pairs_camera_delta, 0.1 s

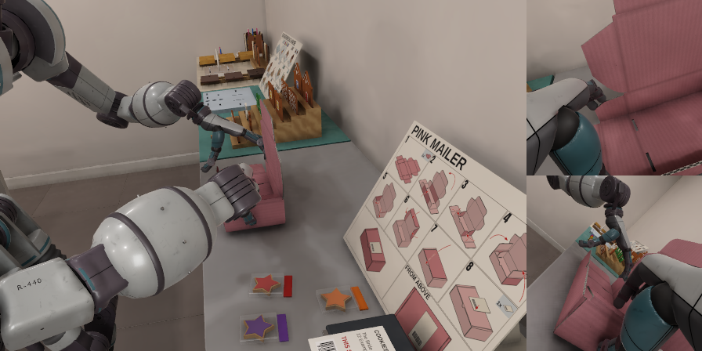R -33 70 1003, 26 56 79, -12 -79 60, 35, tips 22 19 154, 21 94 155, 9 54 87. L -78 -29 1238, 18 98 12, -97 19 -12, 119, tips 21 34 138, 29 -154 136, 5 -154 140. Base. Camera 571, -9 -89 -45

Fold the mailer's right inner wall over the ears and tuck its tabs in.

R: position x=+0 y=+0 z=-2 rotation rx=-2.8 ry=+2.3 rz=+1.5 grip=-17 thumb thumb_x=+0 thumb_y=+7 thumb_z=-1 index index_x=+0 index_y=+0 index_z=+0 middle middle_x=+0 middle_y=+0 middle_z=-1 | L: position x=-2 y=+8 z=+0 rotation rx=-0.6 ry=-0.1 rz=+2.4 thumb thumb_x=+0 thumb_y=+0 thumb_z=-1 index index_x=+0 index_y=+2 index_z=+1 middle middle_x=+1 middle_y=+9 middle_z=+4 | base forward=+0 left=+0 turn_left=+0.0
